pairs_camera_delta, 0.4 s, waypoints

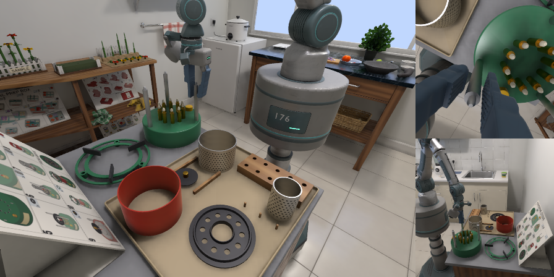R -51 -157 725, -1 83 56, -87 -29 41, 24. Base. Camera 454, 2 -83 -56

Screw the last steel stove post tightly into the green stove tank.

position x=+0 y=+6 z=-9 rotation rx=+0.7 ry=-46.3 rz=-30.9 | base forward=+0 left=+0 turn_left=+0.0
